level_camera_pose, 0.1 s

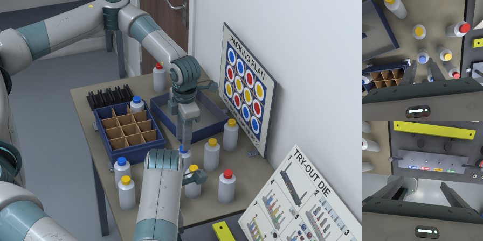R -28 1013 768, 0 100 0, 30 0 -95, 128. L 18 1090 1222, 0 100 0, 35 0 -94, 42. Base. Camera 1228, 1 64 77, 100 -1 0
R493753442500600500530500405128 L505773555500600500535500406042 B500500500

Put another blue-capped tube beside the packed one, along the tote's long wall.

L505773556
